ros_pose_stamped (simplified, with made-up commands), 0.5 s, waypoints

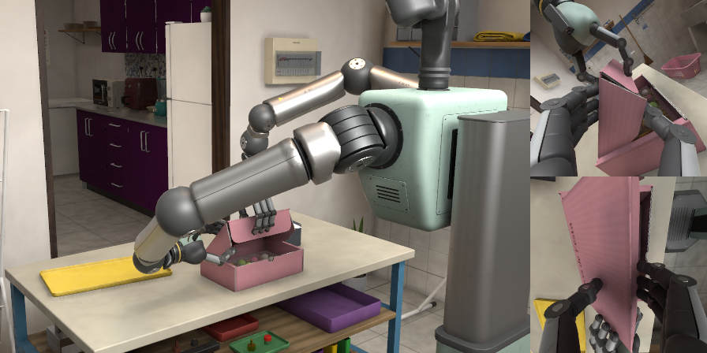R 561 77 1002, 1 0 -100, -100 -3 -1, 48, tips 0 -33 145, 23 34 146, 0 33 147, -23 33 146. L 562 173 978, 2 -100 0, -74 -2 -67, 55, tips 0 38 145, 23 -34 147, 0 -35 146, -23 -36 147. Base. Camera -703 1094 1484, 75 -63 -21, -64 -77 1
right_pose: {position: {x: 0.5609, y: 0.0765, z: 1.0024}, orientation: {x: -0.716, y: 0.698, z: -0.004, w: 0.003}}
right_gripper: {position: 0.0481}
right_thumb: {thumb_x: 0.0000, thumb_y: -0.0326, thumb_z: 0.1447}
right_index: {index_x: 0.0230, index_y: 0.0335, index_z: 0.1463}
right_middle: {middle_x: 0.0000, middle_y: 0.0332, middle_z: 0.1465}
right_ring: {ring_x: -0.0230, ring_y: 0.0330, ring_z: 0.1464}
left_pose: {position: {x: 0.5623, y: 0.1726, z: 0.9776}, orientation: {x: 0.293, y: -0.642, z: 0.651, w: 0.280}}
left_gripper: {position: 0.0553}
left_thumb: {thumb_x: 0.0000, thumb_y: 0.0380, thumb_z: 0.1448}
left_index: {index_x: 0.0230, index_y: -0.0344, index_z: 0.1467}
left_middle: {middle_x: 0.0000, middle_y: -0.0350, middle_z: 0.1464}
left_ring: {ring_x: -0.0230, ring_y: -0.0355, ring_z: 0.1467}
base: {forward: 0.0000, left: 0.0000, turn_left: 0.000}

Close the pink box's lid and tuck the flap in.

right_pose: {position: {x: 0.5497, y: 0.0753, z: 0.9806}, orientation: {x: -0.715, y: 0.697, z: -0.035, w: 0.034}}
right_gripper: {position: 0.0364}
right_thumb: {thumb_x: 0.0000, thumb_y: -0.0291, thumb_z: 0.1443}
right_index: {index_x: 0.0230, index_y: 0.0308, index_z: 0.1464}
right_middle: {middle_x: 0.0000, middle_y: 0.0313, middle_z: 0.1465}
right_ring: {ring_x: -0.0230, ring_y: 0.0309, ring_z: 0.1465}
left_pose: {position: {x: 0.5613, y: 0.2286, z: 0.9809}, orientation: {x: 0.293, y: -0.643, z: 0.650, w: 0.281}}
left_gripper: {position: 0.0872}
left_thumb: {thumb_x: 0.0000, thumb_y: 0.0547, thumb_z: 0.1450}
left_index: {index_x: 0.0230, index_y: -0.0513, index_z: 0.1469}
left_middle: {middle_x: 0.0000, middle_y: -0.0512, middle_z: 0.1465}
left_ring: {ring_x: -0.0230, ring_y: -0.0507, ring_z: 0.1468}
base: {forward: 0.0000, left: 0.0001, turn_left: 0.000}
